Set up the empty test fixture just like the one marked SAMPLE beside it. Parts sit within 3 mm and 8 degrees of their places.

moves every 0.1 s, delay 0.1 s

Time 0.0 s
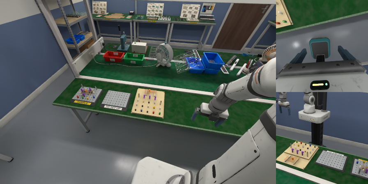C546 R593641330500600501595500469110e559518273

hold
B501500503
B503500511
B507500523
B510500539
R499500501 B514501555
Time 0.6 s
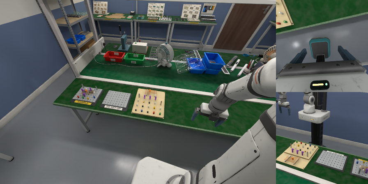C546 R593641330500600501595500469110e559518273

B517501570
R499500501 B520502582
B522503593
R500500499 B525504604
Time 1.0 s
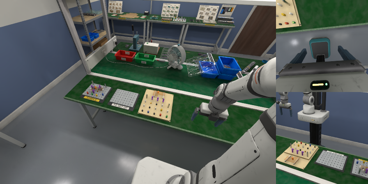C546 R593641330500600501595500469110e559518274

R498500501 B527506607
B525504608
B526506611
B530512598
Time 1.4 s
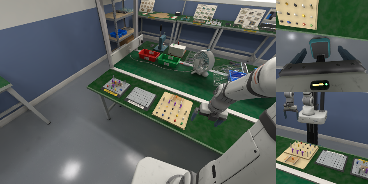C546 R592641331500600501595500469110e557518277

B527508586
B522505579
B522510568
R497502505 B518512558
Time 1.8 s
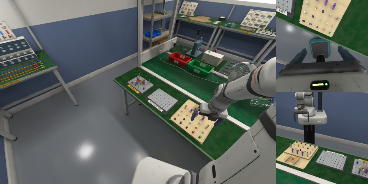C546 R592641332500600502595501469110e557518276

B514509554
B514513546
B514515530
B510513520
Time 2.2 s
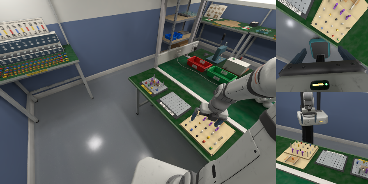C546 R593641330500600501595500469110e560518273

B506513511
R501499498
hold
hold
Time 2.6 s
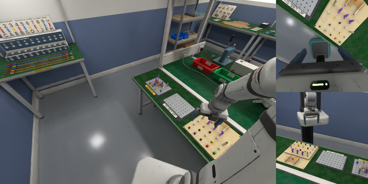C546 R593641330500600501595500469110e560518272

hold
hold
R501502505500499500460 B500500500
R502506511500499500460
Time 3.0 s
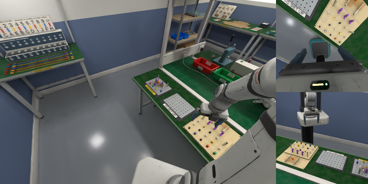C546 R593641330500600501595500469110e560518273

R503514525500497500460
R505524537499496500500
R506537540499495500500
R505547534500496500500
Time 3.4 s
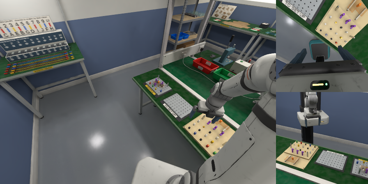C546 R594648341500600500596500473110e566523288

R503554520
R501558508501499500460
R500557501501500500460
R500552499501500500460
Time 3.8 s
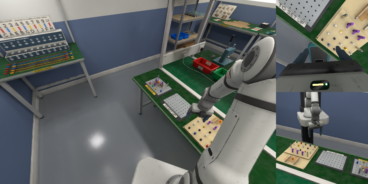C546 R596667349500600499597500476091e572532302

R500541499501500500460
R500531499501500500460
R500519500500500500460
R500510500500500500468
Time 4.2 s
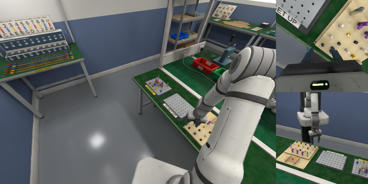C546 R595686348500600500597500476050e578543315

hold
hold
hold
R500500500
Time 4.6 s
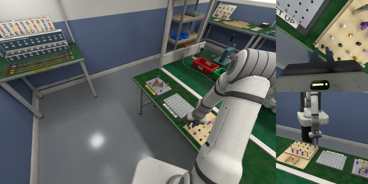C546 R596688349500600500597500476023e579544315

hold
R500501500
R501503499
R502506499
R502510500
R501512500
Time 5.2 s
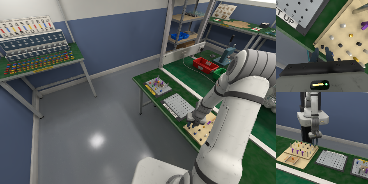C546 R596689348500600500597500476023e580546317

R500513500
R500510500
R500507500
R500503500
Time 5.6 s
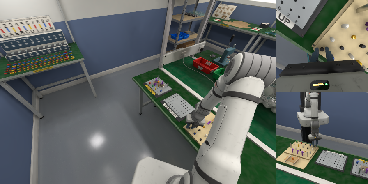C546 R596694348500600500597500476023e581549319

hold
hold
R500500500500500500478
hold
hold
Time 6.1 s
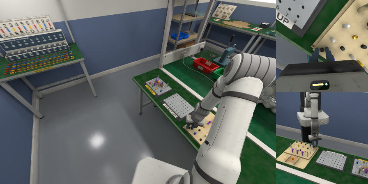C546 R596695348500600500597500476020e581549320

hold
hold
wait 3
R500497500
R500493500
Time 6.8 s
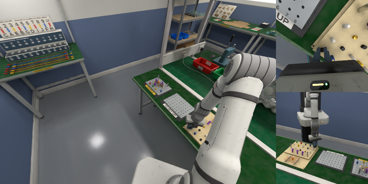C546 R596695348500600500597500476012e581549319

R500488500
R499485501
R498485507
R497486516
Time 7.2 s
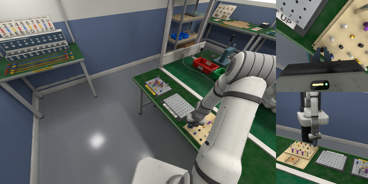C546 R596690349500600500597500476012e579545317

R495491530
R492495541
R490499549
R490500552
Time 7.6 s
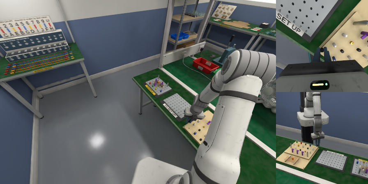C546 R594687362500600500597500476012e575548321

R490500553
R490500553
R490500553
R490500553
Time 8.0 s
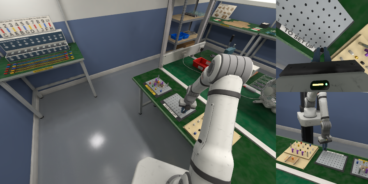C546 R589687383500600499597500476012e571556330

R491501552
R491501550
R493503541501501499500
R494504531
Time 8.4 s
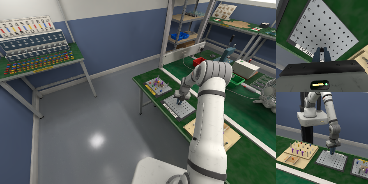C546 R586687404499600500597500476012e568567338

R496506517
R498506508
R500505502
hold
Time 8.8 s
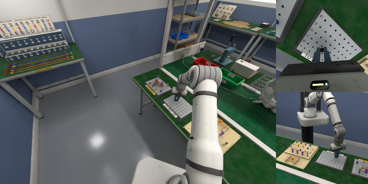C546 R584689410500600500597500475012e568572340

hold
hold
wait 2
R499501500
R499502500
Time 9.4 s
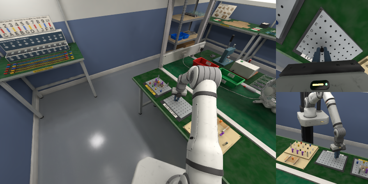C546 R584690410500600500597500475012e568572340

R499503500
R499504500
R499505499
R500505499
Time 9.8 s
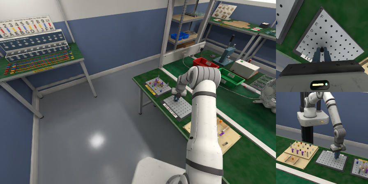C546 R584692410500600500597500475012e567573341

R500505500
R500505500
R500505500
R500505499
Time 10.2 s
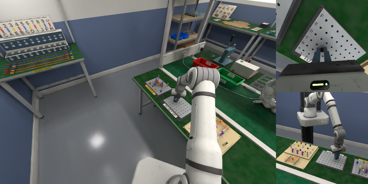C546 R584694410500600500597500475012e568574341

R500504500
hold
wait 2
R500500499500500500510
R500500499500500500505
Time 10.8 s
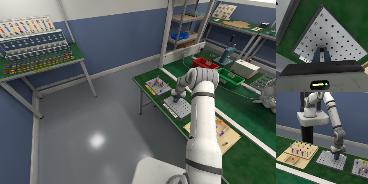C546 R584695410500600500597500475012e568575342

hold
hold
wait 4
R500497500
R500493500
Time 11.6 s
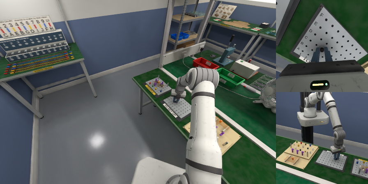C546 R584695410500600500597500475017e568575342

R500488500
R500485498
R503482493
R507482485
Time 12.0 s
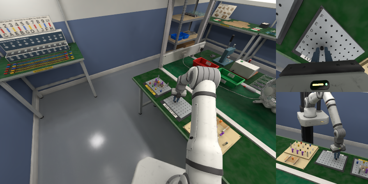C546 R584690410500600500597500475017e568571340

R512485473
R516489463500500500505
R520494456
R521497452
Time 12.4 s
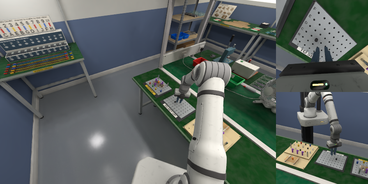C546 R589685398500600501597500475022e571560332

R521499451
R521499451
R521500451
R522500451
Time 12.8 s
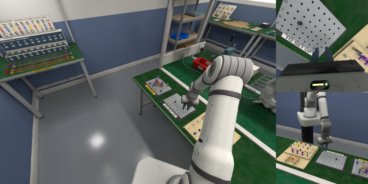C546 R598684379500600501597500475022e577552324

R522501451499500501500
R521501452
R520504453
R519507455
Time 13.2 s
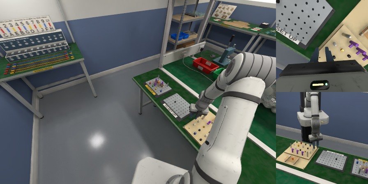C546 R607685359499600500597501475022e584547316

R517510462
R513511472
R507511484
R503510493
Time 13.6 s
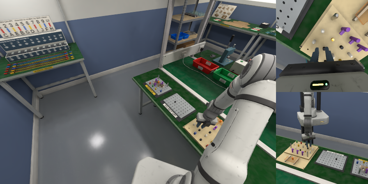C546 R613689345499600500597501475022e590547312

R501507498
R500504499
hold
hold
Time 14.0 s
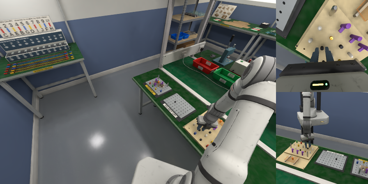C546 R613691344500600500597500475022e591548313

hold
R500502500
R500504500
R500506500
R500507500
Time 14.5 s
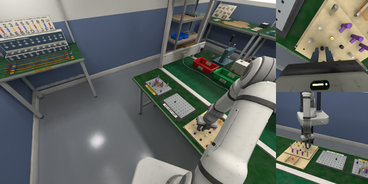C546 R613693344500600500597500475022e591549314

R500506500
R500504500
R500502500
hold
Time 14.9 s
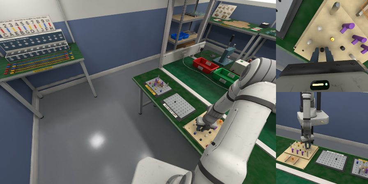C546 R613695344500600500597500475022e592551315

hold
R500499500500500500478
hold
hold
hold
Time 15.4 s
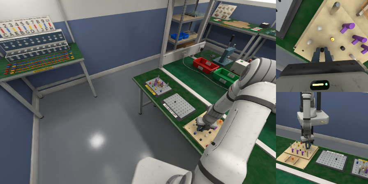C546 R613695344500600500597500475012e592551315

hold
hold
R500497499
R500494500
R500488500
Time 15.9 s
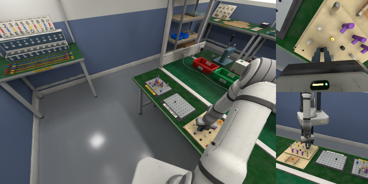C546 R613694344500600500597500475012e591550314

R499484502
R498480507
R495480515
R492481528
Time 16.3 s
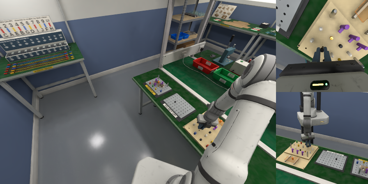C546 R612686347500600500597500475012e588545312

R489485539
R487490547
R486496550
R485499551
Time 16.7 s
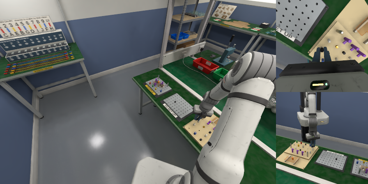C546 R607682364500600499597500475012e582547318

R485500551
R485501551
R485503551
R485507550
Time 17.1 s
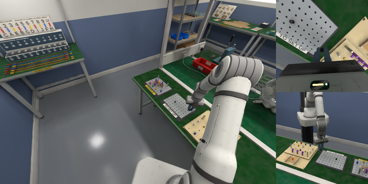C546 R601682385500600499597500476012e578556327

R486510547
R489513539
R492514529
R495513517
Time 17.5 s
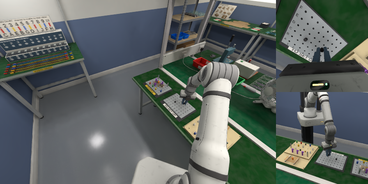C546 R597687401499600499597500476012e575567335

R497510508
R499507502
hold
hold
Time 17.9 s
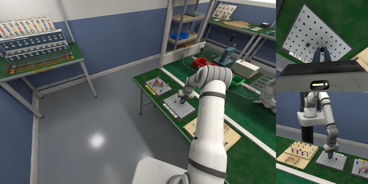C546 R596691403499600500597501476012e575570337

R501500500500500499500
hold
R500500500
hold
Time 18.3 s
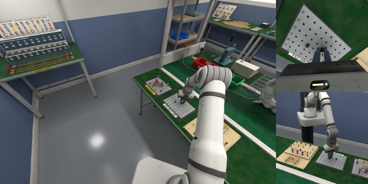C546 R596691403500600500597500476012e574570338

R500500499
R500501499
R501503500
R501504500
R500505500
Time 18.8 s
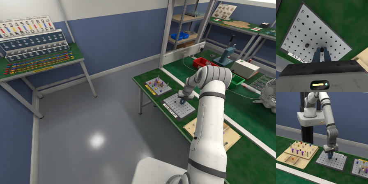C546 R596692403500600500597500476012e575571338

R500505499
R500506500
R500506500
R500505500
